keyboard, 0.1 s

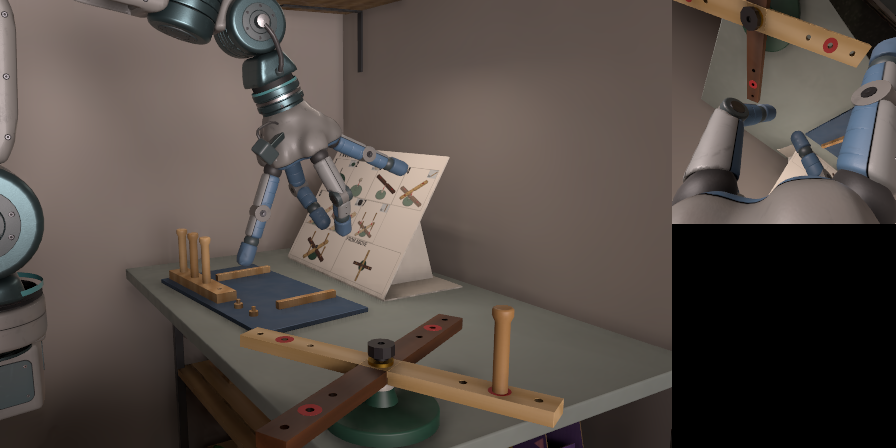R -8 140 822, 36 92 18, -47 1 88, 36, tips 0 -28 157, 124 0 138, 0 27 158, -124 0 138. Camera 353, 0 17 98, 100 1 0

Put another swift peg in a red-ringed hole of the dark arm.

> a15 f1 w23 q4
